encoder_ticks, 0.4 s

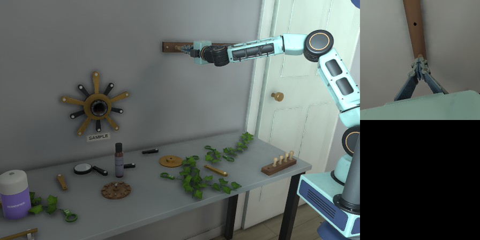R joints -11 36 46 80 -133 45 16, 720 429 537, 96 27 1, 4 -10 -99, 0. Torso joints 392. Base. Camera -587 801 635, 91 -26 -32, -25 -97 5
1925,2463,2573,2954,532,2557,2231,0,392,0,0,2048

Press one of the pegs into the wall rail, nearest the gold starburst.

1910,2493,2562,2903,535,2539,2207,0,392,0,0,2048
